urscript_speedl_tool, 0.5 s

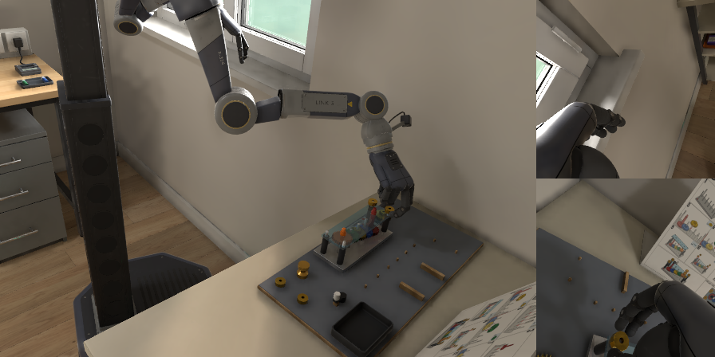R 331 580 848, 0 100 1, 52 1 -85, 20, tips 17 29 124, 23 64 124, 6 65 124, -10 41 57, -22 40 52. L -106 419 1399, -17 98 -1, -98 -17 -7, 96, tips 15 12 123, 21 -106 124, 4 -106 125, -13 -107 122, -28 -104 102. Base. Camera 671, 4 53 85, 100 -8 0

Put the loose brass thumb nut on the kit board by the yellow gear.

speedl(in_tool([0.000, 0.000, 0.004, -0.02, 0.00, 1.12]), a=5) # right
rq_move(215) # right
set_thumb([-0.005, 0.009, -0.002]) # right
set_index([0.000, -0.002, 0.000]) # right
set_middle([0.000, -0.003, 0.001]) # right
set_ring([0.000, -0.002, 0.016]) # right
set_little([0.000, -0.003, 0.014]) # right
speedl(in_tool([0.000, -0.001, 0.000, 0.00, 0.00, 0.00]), a=5) # left
rq_move(0) # left
set_thumb([0.000, 0.000, 0.000]) # left
set_index([0.000, 0.000, 0.000]) # left
set_middle([0.000, 0.000, 0.000]) # left
set_ring([0.000, 0.000, 0.000]) # left
set_little([0.000, 0.000, 0.000]) # left
set_base([0.000, 0.000, 0.000])
